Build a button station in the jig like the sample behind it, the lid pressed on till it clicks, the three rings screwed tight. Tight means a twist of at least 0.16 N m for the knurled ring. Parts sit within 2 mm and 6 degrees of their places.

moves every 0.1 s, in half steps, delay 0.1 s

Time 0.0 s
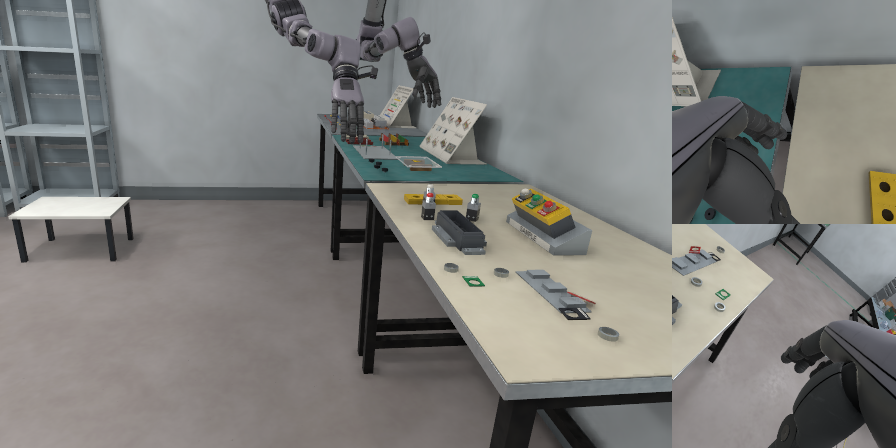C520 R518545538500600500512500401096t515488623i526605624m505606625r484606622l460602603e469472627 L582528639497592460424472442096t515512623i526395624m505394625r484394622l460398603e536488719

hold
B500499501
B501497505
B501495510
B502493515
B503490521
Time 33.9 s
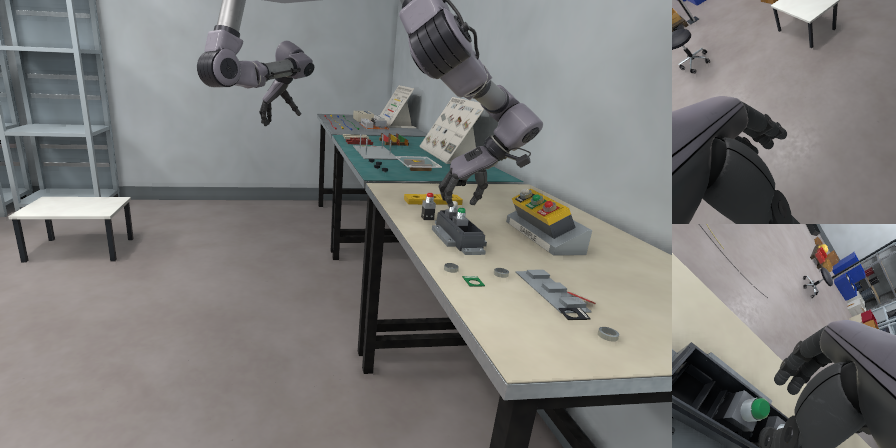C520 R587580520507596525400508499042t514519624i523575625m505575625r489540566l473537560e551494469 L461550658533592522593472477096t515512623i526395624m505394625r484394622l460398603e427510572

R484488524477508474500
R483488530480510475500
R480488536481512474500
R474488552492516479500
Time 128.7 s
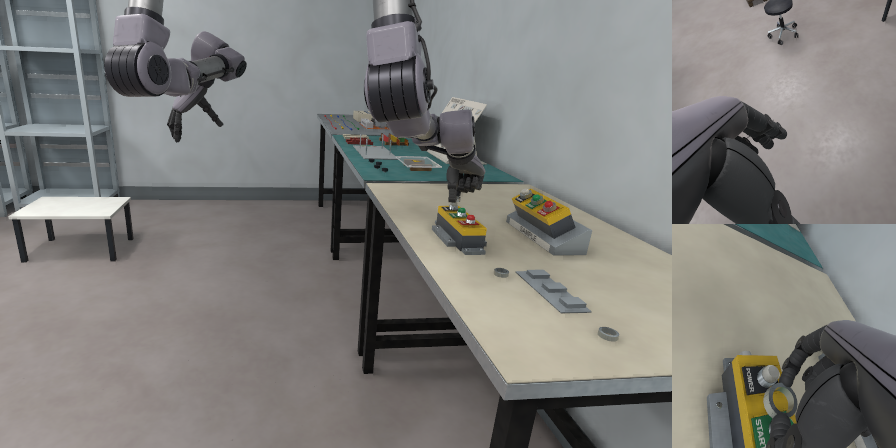C520 R586583527500600500552500586013t515526608i522564610m505545563r488542556l472539551e532513440 L412550567523592533595472513096t515512623i526395624m505394625r484394622l460398603e413510474

R509506537
R503504519
R501502509
hold
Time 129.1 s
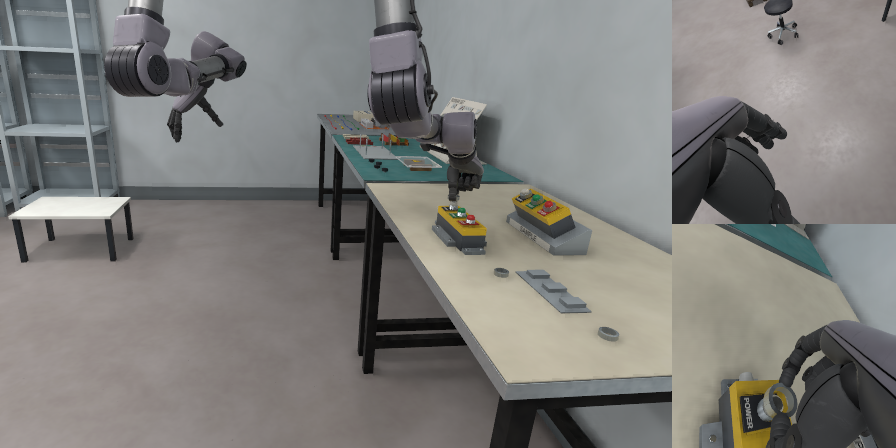C520 R587584532500600500550500587013t515526608i522564610m505545563r488542556l472539551e533514446 L412550567523592533595472513096t515512623i526395624m505394625r484394622l460398603e413510474

hold
hold
R502504499
R502508499
R502510499499498498500
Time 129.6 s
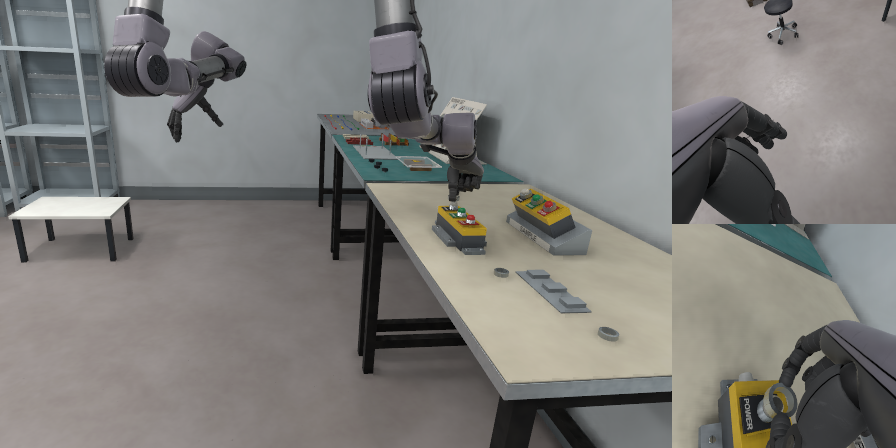C520 R588585532500600500550500586013t515526608i522564610m505545563r488542556l472539551e533514446 L412550567523592533595472513096t515512623i526395624m505394625r484394622l460398603e413510474

R502510499
R500512500
R500512500
R500512500
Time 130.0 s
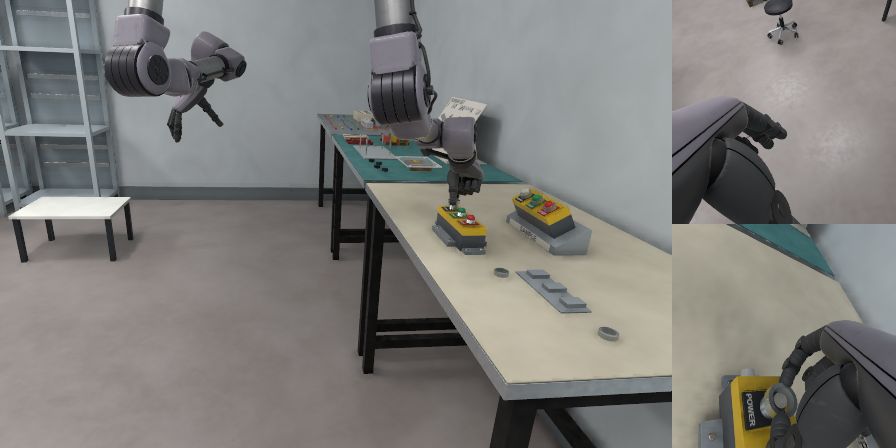C520 R588588532501600500549500587013t515526608i522564610m505545563r488542556l472539551e533515447 L412550567523592533595472513096t515512623i526395624m505394625r484394622l460398603e413510474

R499512498
R500512500
R500512500
hold
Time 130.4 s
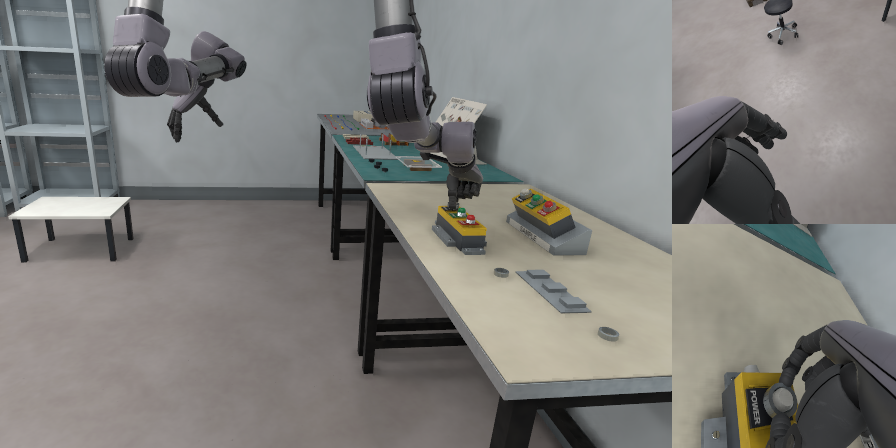C520 R588590532501600500550500587013t515526608i522564609m505545563r488542556l472539551e533515448 L412550567523592533595472513096t515512623i526395624m505394625r484394622l460398603e413510474

R499500498t501505499r500501499l500501499
hold
hold
R500500500
hold
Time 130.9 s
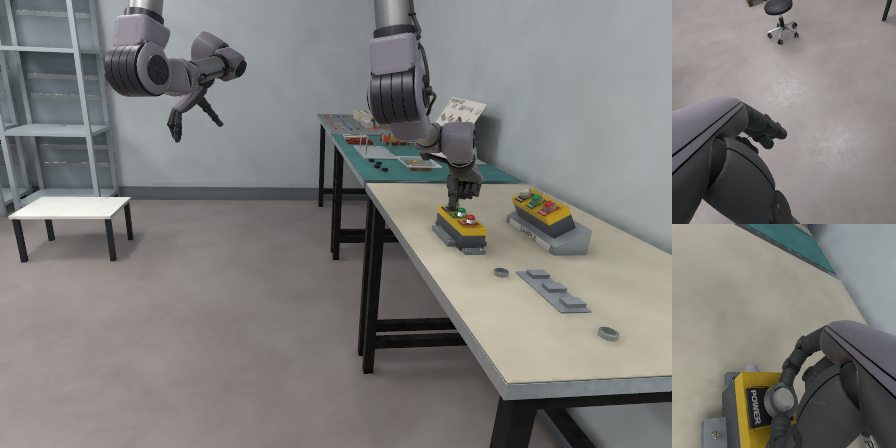C520 R588590532501600500550500587013t515526608i522564609m505545563r488543555l472540550e533515448 L412550567523592533595472513096t515512623i526395624m505394625r484394622l460398603e413510474

hold
R499500498500518500500
R498500497501538502500
R495500496501558502500
R497500495500574500500
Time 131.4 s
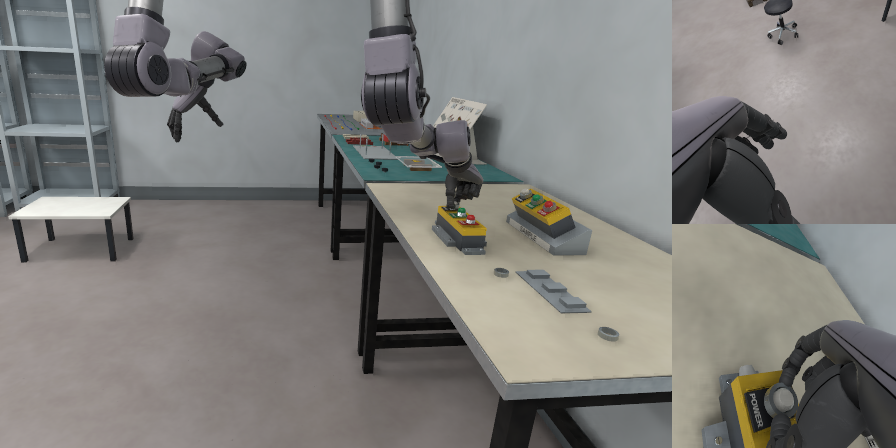C520 R588590532500600500565500576013t515526608i522565610m505545563r488543555l472540550e531515449 L412550567523592533595472513096t515512623i526395624m505394625r484394622l460398603e413510474

R496500498500582500500
R496500498499582498500
R496500498499584498500
R496500498499584498500
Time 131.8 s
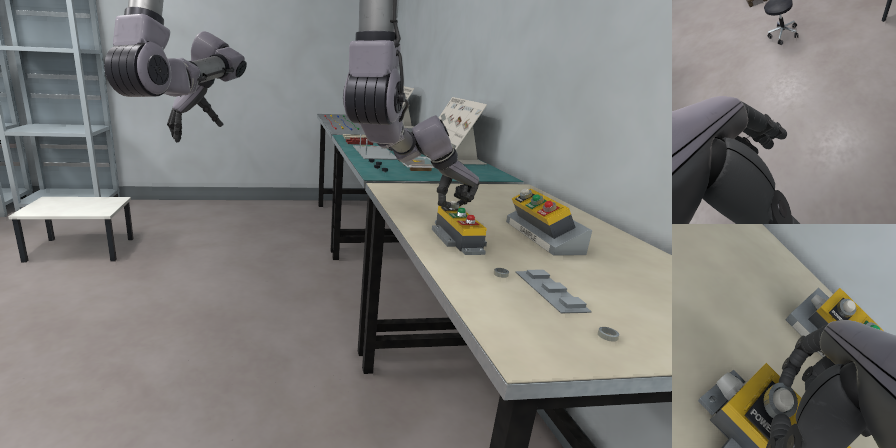C520 R587590531499600500596500527013t514526608i522565610m505545563r488543555l472540550e523516457 L412550567523592533595472513096t515512623i526395624m505394625r484394622l460398603e413510474

R496500498499584498500
R496500500499582498500
R496500500500582500500
R496500500498584501500
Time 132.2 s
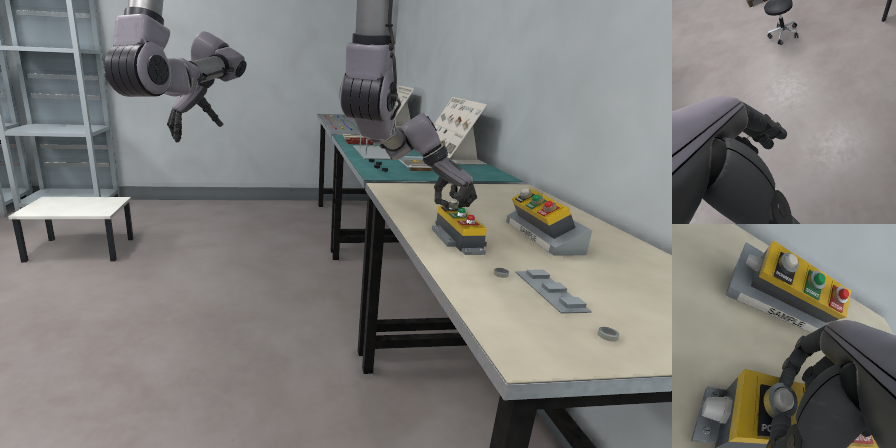C520 R586590531500600501594500466013t515526608i522564610m505545563r488543555l472540550e522516471 L412550567523592533595472513096t515512623i526395624m505394625r484394622l460398603e413510474

R496500500498584501500
R497500502498584501500
R497500502498586501500
R498498501498578501500
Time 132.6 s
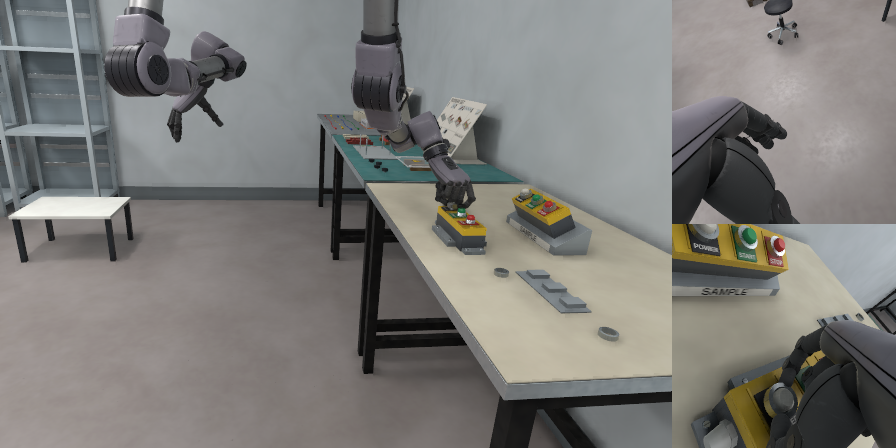C520 R586590532501600501551500414013t514526608i522564610m505545563r488543555l472540550e530512490 L412550567523592533595472513096t515512623i526395624m505394625r484394622l460398603e413510474

R498498501498550501500
hold
hold
hold
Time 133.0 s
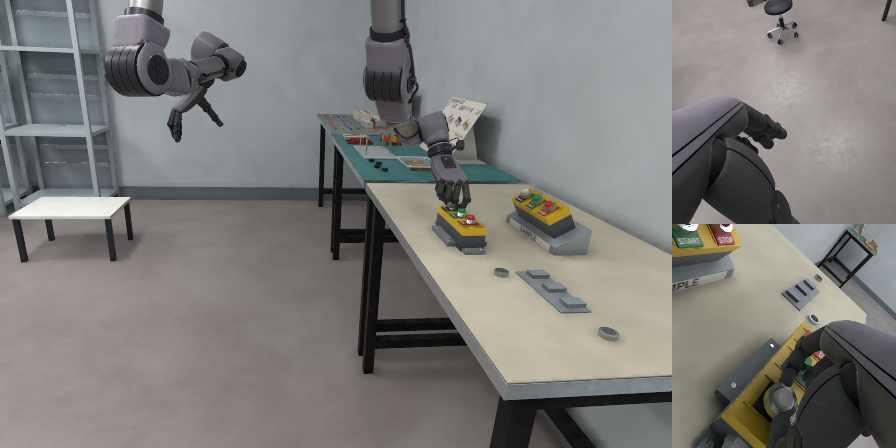C520 R585590532501600500531500405013t514526608i522564610m505545563r488543555l472540550e534510495 L412550567523592533595472513096t515512623i526395624m505394625r484394622l460398603e413510474

R502498499498492501500t502504499i500494497
R502500499498478501500t501501500i500498499
R502500499500440500500t500499500i500501500
R502500499503402501500
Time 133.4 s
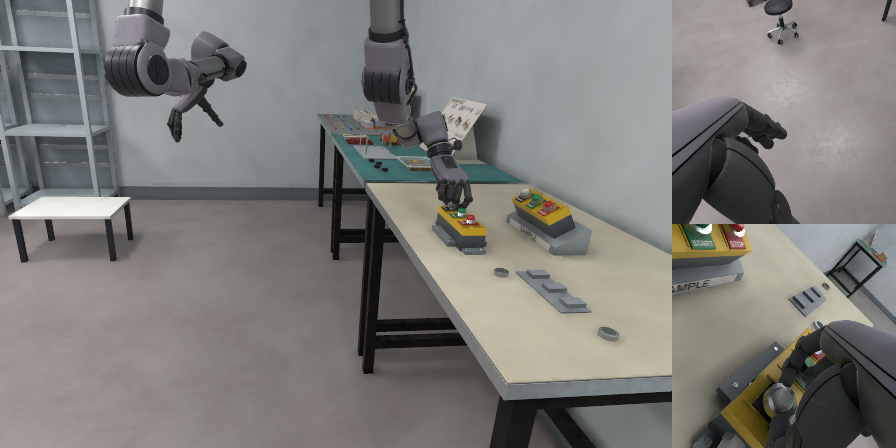C520 R586590532500600500550500413015t515525609i523565610m505545563r488543555l472540550e531512491 L413550567523592533595472513096t515512623i526395624m505394625r484394622l460398603e413510474

R501502494500382500500t499499500i500501500
R505502497502380499500t499499500
R506500501502380499500t499496500i500503500
R504498500502380499500t500497500
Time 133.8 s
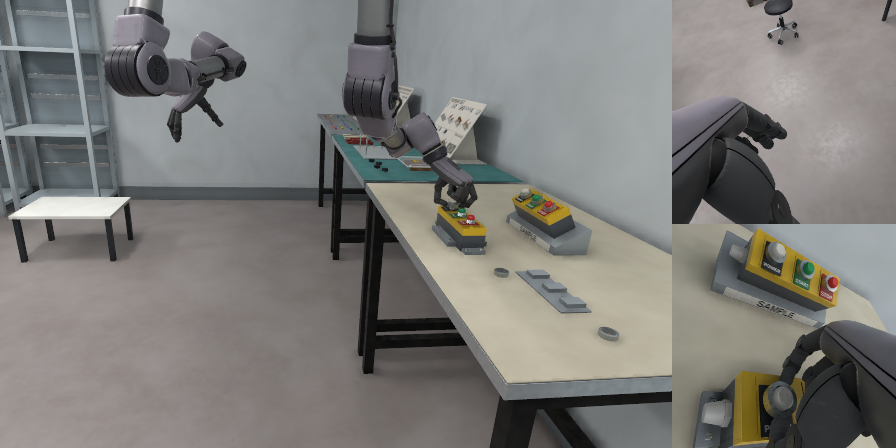C520 R587590531499600499599501484018t514523609i523567610m505545563r488543555l472540550e522516469 L412550567523592533595472513096t515512623i526395624m505394625r484394622l460398603e413510474

R503500501502382499500i500503500
R504500502503384501500t500501500m500500502r500499502l500499501
R505498504503394501500t501501500m500499504r500498504l500499503
R505496504504400500500m500499505r500498505l500499504
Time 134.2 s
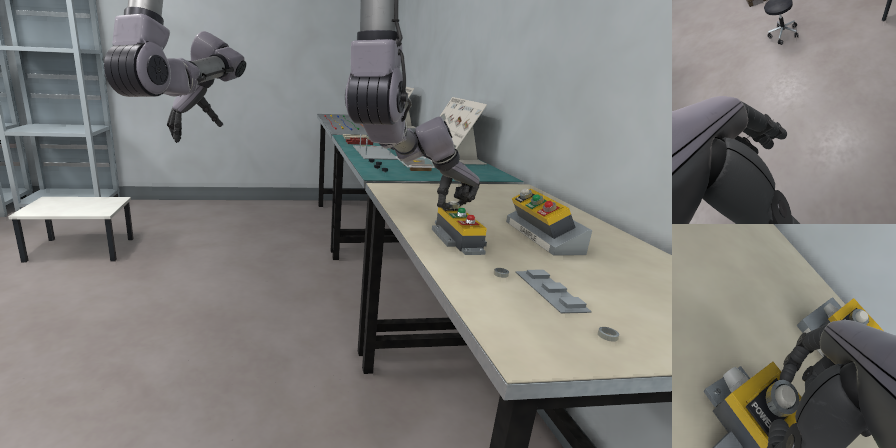C520 R587590532500600499578501562020t514522609i523570610m505544565r488542557l472540552e526516452 L412550567523592533595472513096t515512623i526395624m505394625r484394622l460398603e413510474

R502498503504420500500t501501500m500500506r500499505l500499504
R501498502503456501500m500500506r500499505l500499504
Rm500500505r500499505l500499504
R500500500501498502500l500499504
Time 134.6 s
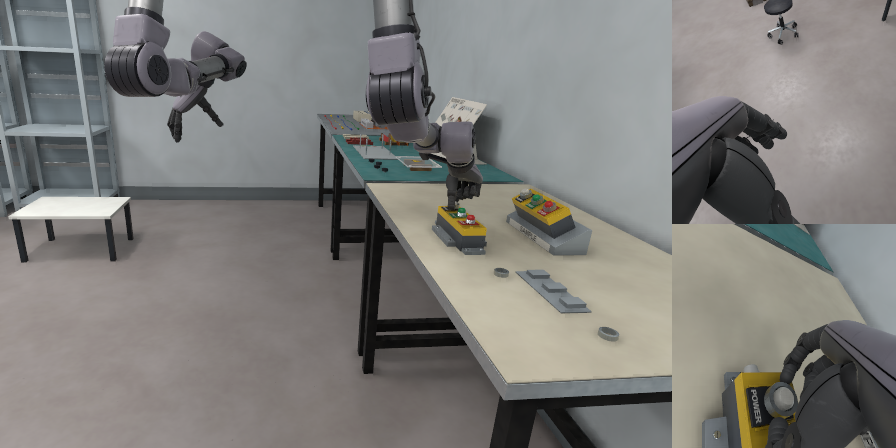C520 R588590532500600500550500586019t515523609i523570610m505544572r489540564l473538557e533515448 L412550567523592533595472513096t515512623i526395624m505394625r484394622l460398603e413510474

R500500500r500500502
Rm500500501
Rt500502500i499496500r500500501
R501500502500502500500t500506500i499494500
R501500502500508500500t500509500
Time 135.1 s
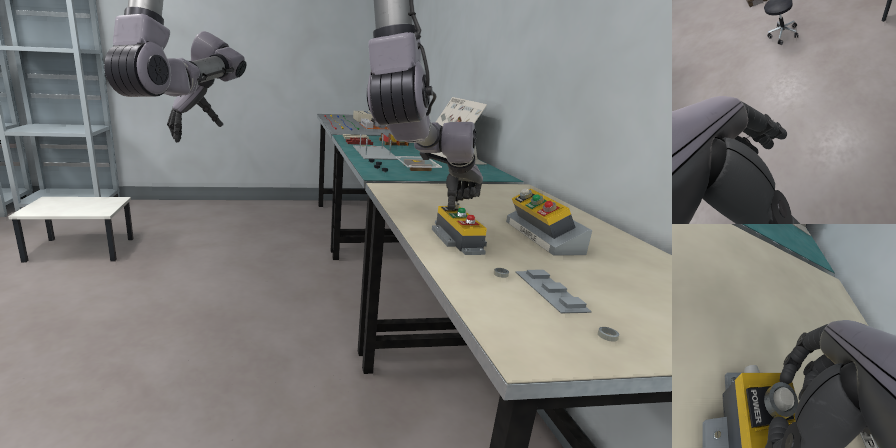C520 R588590532500600500550500586017t515524609i523568610m505544574r489540566l473538559e533515448 L412550567523592533595472513096t515512623i526395624m505394625r484394622l460398603e413510474

R500500500500518500500t500509499i500497499
R499502498500530500500t501499499i500496498r500500499
R500502500500544500500t502502498i500493496m500500497r500500497l500500498
R500500500500560500500t502504497i499490495
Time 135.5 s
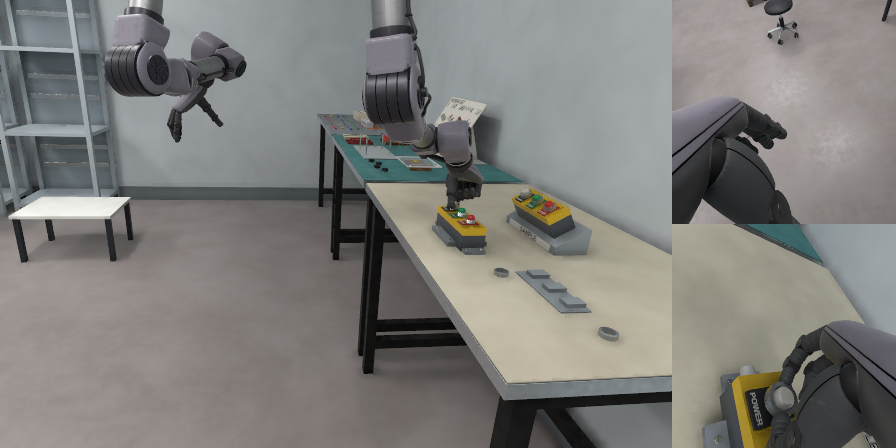C520 R588590532500600500564500577013t515526609i523566610m505544574r489540566l473538559e529515450 L412550567523592533595472513096t515512623i526395624m505394625r484394622l460398603e413510474

R499500498500576500500t501507497i499492496m500500497r500500497l500500497
R496500498500584500500t501509497i499491497m500500497r500500497
R496500498499588498500m500500497l500500498
R497500499499588498500m500500497r500500497l500500498
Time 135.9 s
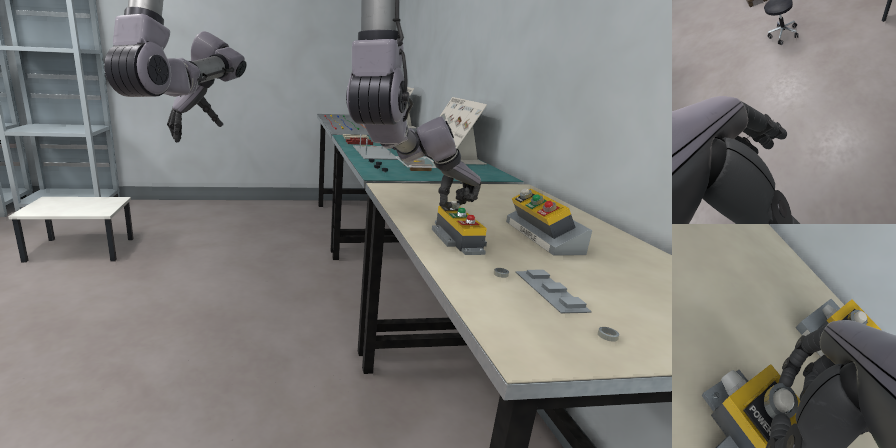C520 R587590532499600501595500530013t514526608i522564609m505544570r489540562l473538556e523517459 L412550567523592533595472513096t515512623i526395624m505394625r484394622l460398603e413510474

R496500500497588499500m500500497r500501497l500500498
R494500499498588501500
R496502500498588501500t503509497m500500497r500501497l500501498
R496502500498588501500
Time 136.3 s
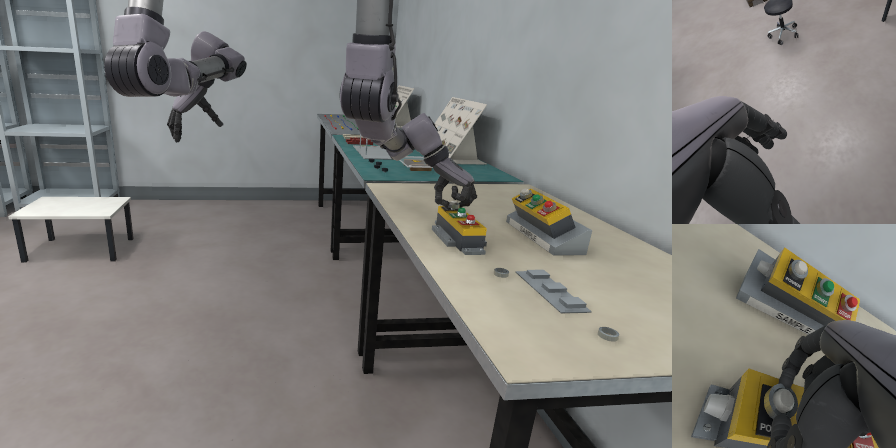C520 R587590531500600501594500466013t514526608i522564610m505544566r488541558l473538554e523516475 L412550567523592533595472513096t515512623i526395624m505394625r484394622l460398603e413510474

R494500502498588501500m500500497r500501498l500501498
R494500502498588501500
R497500502498590501500
R498500504498574504500m500501499r500501500l500501499
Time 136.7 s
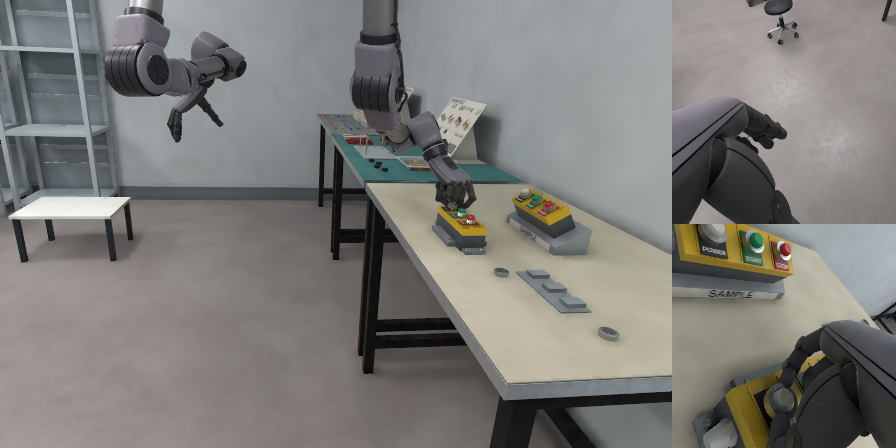C520 R586590532502600501555500416013t515526608i522564610m505544563r488542556l473539552e531512491 L412550567523592533595472513096t515512623i526395624m505394625r484394622l460398603e413510474

R498500504498542504500
R498500501
hold
hold
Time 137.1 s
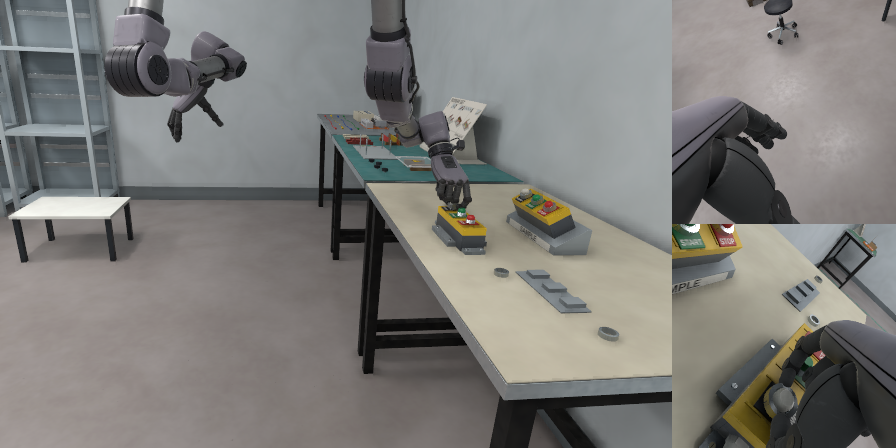C520 R586590532501600500531500405013t515526608i522564610m505545563r488543556l472540551e534509496 L412550567523592533595472513096t515512623i526395624m505394625r484394622l460398603e413510474

R500500500500492500500t501505499i499494498
R500500500500478500500t500501500i500499500
R501502497501440502500t500499500i500501500
R502502496501402502500
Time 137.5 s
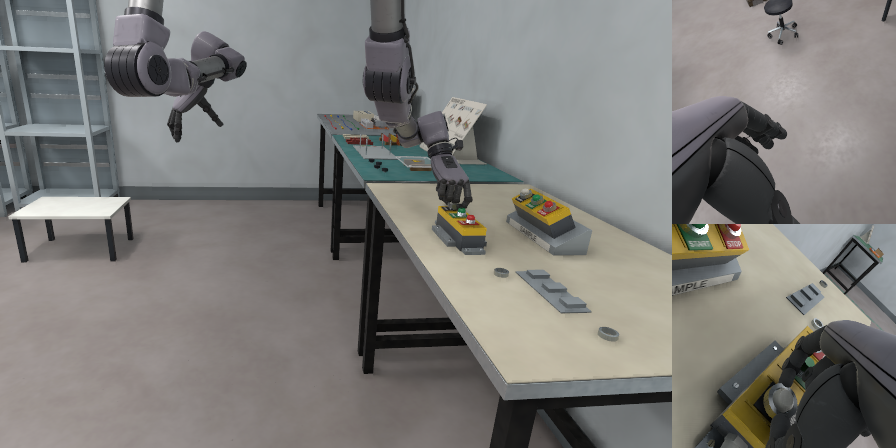C520 R586590532500600500543500409014t515526609i523565611m505545563r488543556l472540551e531511491 L412550567523592533595472513096t515512623i526395624m505394625r484394622l460398603e413510474

R501502494500384500500t500499500i500501500
R503502498502378499500t500499500
R506500501502380499500t499496500i500503499
R506500498502376499500t500496499
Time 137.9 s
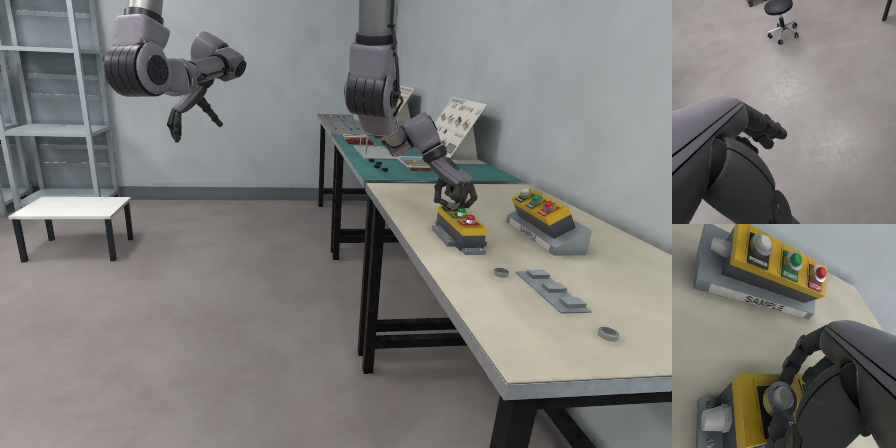C520 R586590532499600500592501461016t515524609i523567611m505545563r488543556l472540551e523516475 L412550567523592533595472513096t515512623i526395624m505394625r484394622l460398603e413510474

R504500500503380501500t500498500
R506498501504384500500t500501500i500502500m500499505r500498504l500499504
R505498504504392500500t500502500i500501500m500499506r500497506l501498505
R504498502503402501500t501502500m500500506r500497507l501498506
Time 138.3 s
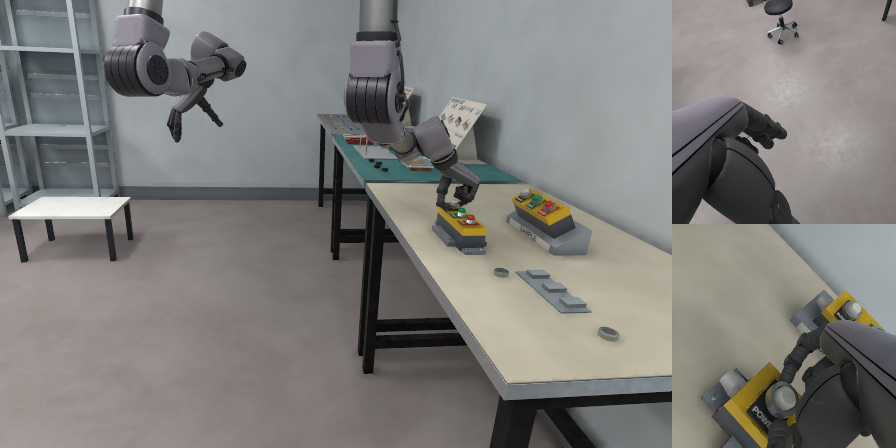C520 R587590532499600499588501547021t515521608i523570610m505544563r488542557l472539552e525516455 L412550567523592533595472513096t515512623i526395624m505394625r484394622l460398603e413510474

R502498503503420501500m500500506r500499506l500499504
R502496503503456501500m500500506l500500503
R499498503503486501500
hold
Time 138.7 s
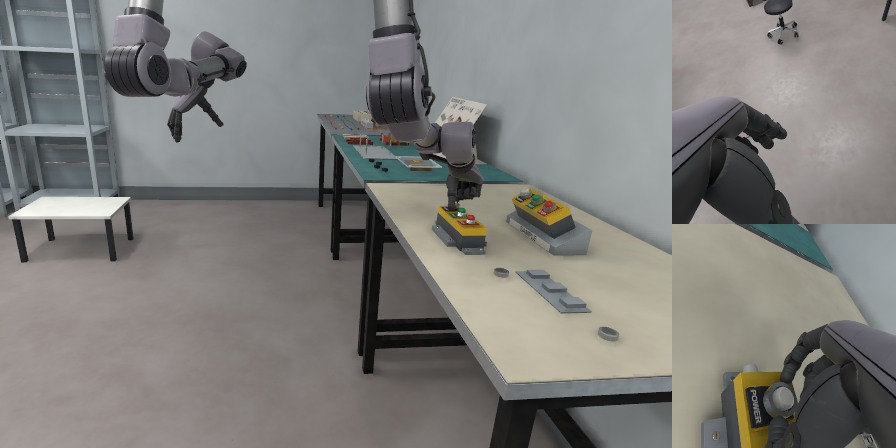C520 R588590532500600500551500586019t516523608i523570610m505544572r489540565l473538558e533515448 L413550567523592533595472513096t515512623i526395624m505394625r484394622l460398603e413510474

Rr500500501
R502500499
hold
hold
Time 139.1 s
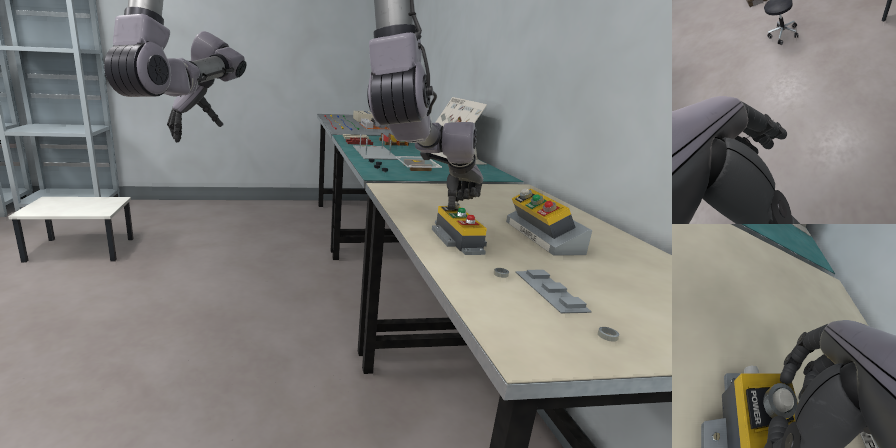C520 R588590532500600500550500587019t516523608i523570610m505544574r489540566l473538559e533515448 L412550567523592533595472513096t515512623i526395624m505394625r484394622l460398603e413510474

R502502499
hold
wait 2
R497498499500502500500t500502500i500497500
R497498499500506500500t500505500i500494500
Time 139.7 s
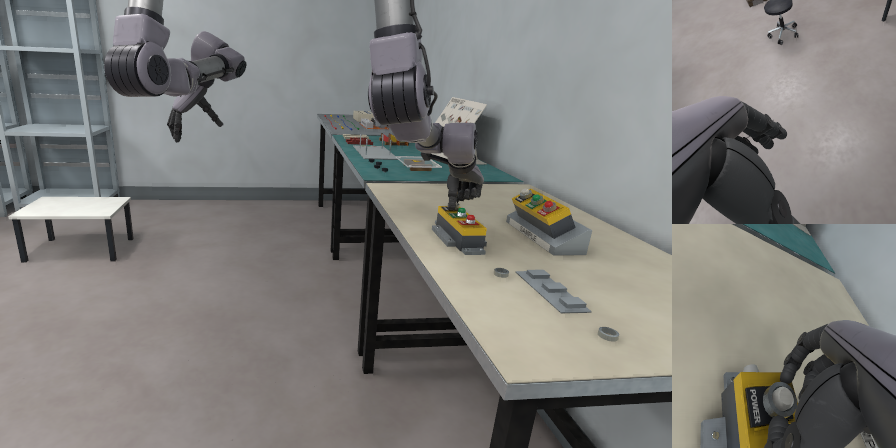C520 R588590532500600501551500586018t516524608i523570610m505544574r489540566l473538559e533515448 L412550567523592533595472513096t515512623i526395624m505394625r484394622l460398603e413510474

R497500499497514499500t500509500i499491500
R497500499497526499500t500506500i500495500
R497500499500542500500t501500499i500498498r500500499
R496502498500556500500t502503497i500495496m500500497r500500497l500500498
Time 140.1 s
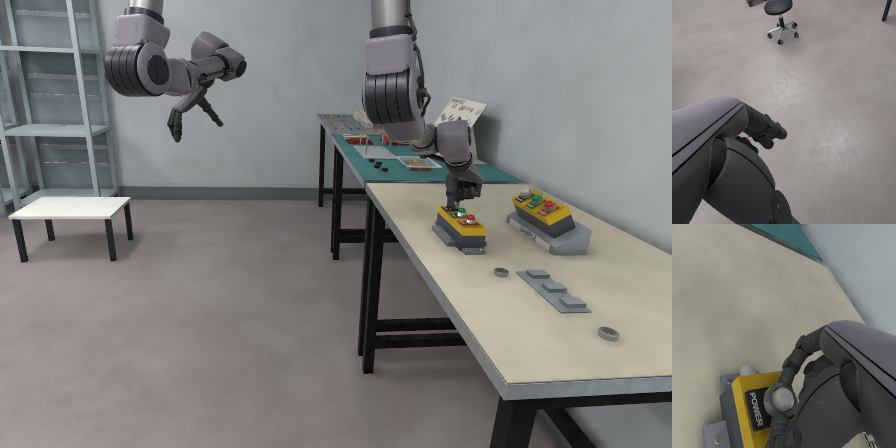C520 R588590532500600500566501575013t515527609i523566611m505544574r489540566l473538559e529515450 L412550567523592533595472513096t515512623i526395624m505394625r484394622l460398603e413510474

R498502497500570500500t502506496i500492495
R497500499499582498500i499493497m500500497r500500497l500500497
R496500498499588498500t501508498i499491497m500500497r500500497
R497500499499590498500m500500497l500500498
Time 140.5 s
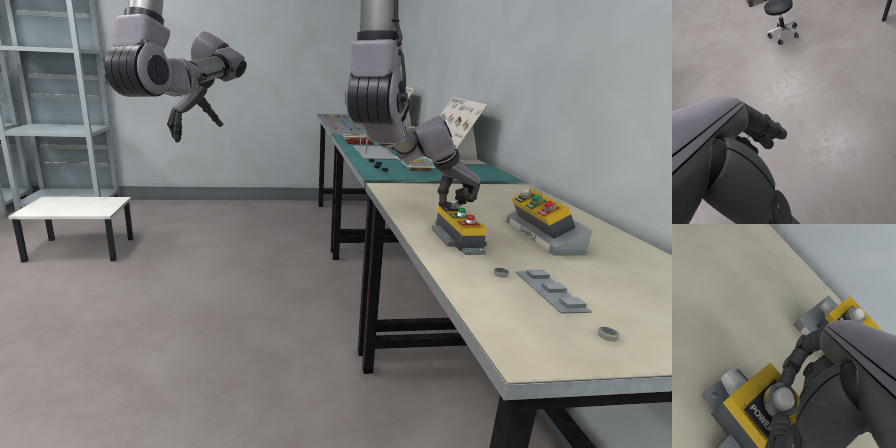C520 R587590532499600500594501535013t515527608i523566609m505544571r489540563l473538556e524516455 L412550567523592533595472513096t515512623i526395624m505394625r484394622l460398603e413510474

R497500499499590498500m500500497r500500497l500500498
R496500500500588500500m500500497r500500497l500500498
R496500500498588501500
R496500500498588501500m500500497r500501498l500501498
